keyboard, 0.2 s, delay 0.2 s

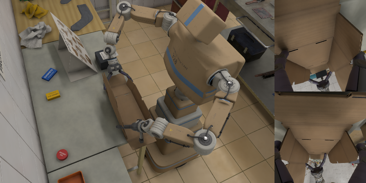R -66 1150 907, 25 76 -60, 92 -1 38, 126, tips 0 -92 133, 0 90 136. L 14 1152 625, -42 77 48, -90 -28 -33, 126, tips 0 78 144, 0 -82 142. Base. Camera 1189, 4 80 60, 100 -5 0

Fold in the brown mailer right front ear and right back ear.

R> r2 w1 thumb 0 1 1 index 0 -3 1
